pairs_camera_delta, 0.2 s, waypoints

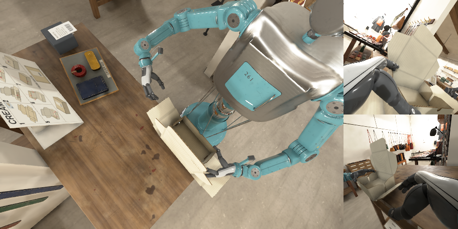R -61 -109 823, 57 64 51, -43 76 -48, 57, tips 15 11 124, 21 83 125, 4 83 125. L 157 196 767, -74 -62 28, 66 -56 50, 96, tips 17 22 117, 21 -114 120, 4 -116 120. Base. Camera 822, 16 -34 -93

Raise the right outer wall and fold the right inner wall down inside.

R: position x=-3 y=+10 z=+14 rotation rx=+0.1 ry=-0.1 rz=+0.1 grip=+1 thumb thumb_x=+0 thumb_y=+0 thumb_z=+0 index index_x=+0 index_y=+0 index_z=+0 middle middle_x=+0 middle_y=+0 middle_z=+0 | L: position x=+0 y=+1 z=+3 rotation rx=+0.6 ry=+0.6 rz=+0.0 thumb thumb_x=+2 thumb_y=+0 thumb_z=+0 index index_x=+0 index_y=-4 index_z=-3 middle middle_x=-3 middle_y=+3 middle_z=+1
